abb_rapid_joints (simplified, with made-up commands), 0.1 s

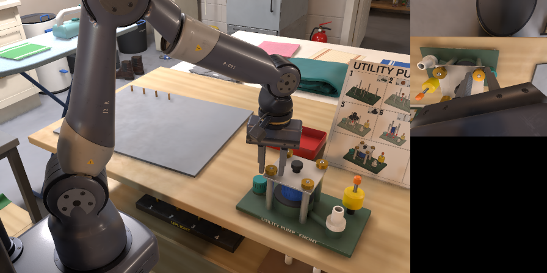R joints 41 25 93 0 62 122, 372 -268 135, 0 0 -100, -29 96 0, 32. Torso joints 487. Base. Camera -275 -528 651, 70 47 -53, 54 -84 -4
MoveAbsJ [40.7,25.3,92.8,-0.1,61.9,122.4], v10, fine, tool0;
g_MoveTo 32.1;
Set_torso [486.7];
Set_base [0.0,0.0,0.0];

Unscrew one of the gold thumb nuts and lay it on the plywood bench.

MoveAbsJ [40.7,25.5,92.7,-0.1,61.9,149.2], v10, fine, tool0;
